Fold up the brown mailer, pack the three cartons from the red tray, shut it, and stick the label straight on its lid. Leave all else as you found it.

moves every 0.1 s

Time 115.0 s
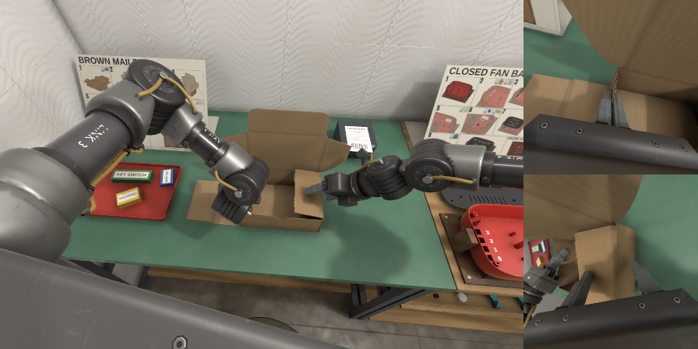C554 R539653347449581529586550511070e622566300 L488661362505571571600500492003e451571346 E514554

R493515501499504487491
R496514501499505483500
R500515502498506481486
R503516502498506481500
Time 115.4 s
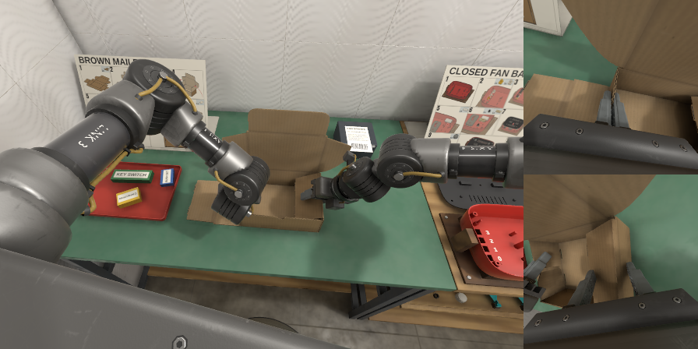C554 R537658347468590531595532505054e611565308 L488661362505571571600500492003e451571346 E514554

R503518501498506481490
R504518501499506481492
R503517501499506481494
R505516501498506482500
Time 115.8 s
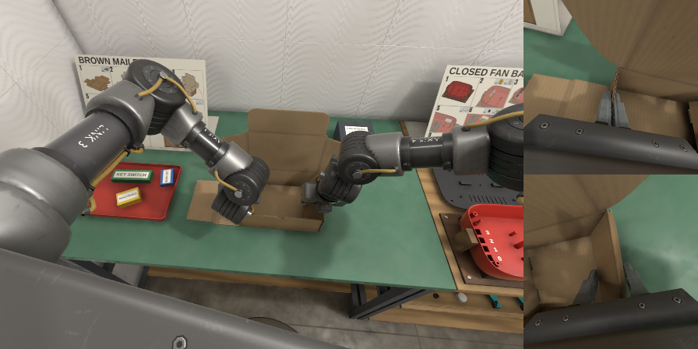C554 R539664348495595531600506497043e593565315 L488661362505571571600500492003e451571346 E514554

R505512500498505486486
R506508500499503490500
R505506500500501496490
R506505500500500500490
